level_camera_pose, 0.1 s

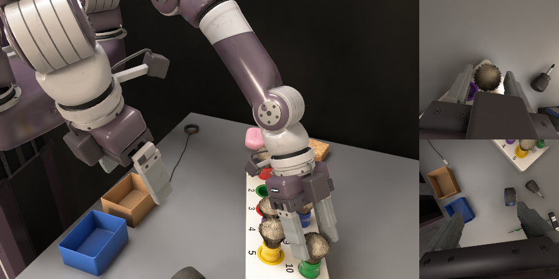R -103 303 393, 19 95 25, 77 1 -63, 94. L 168 450 406, 28 87 -41, -83 0 -56, 57. Camera 545, 0 53 85, 100 0 0
R474576348519595525577501437094 L542612352528587459417500444057

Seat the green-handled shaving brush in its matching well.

L542613351528586458417500444057
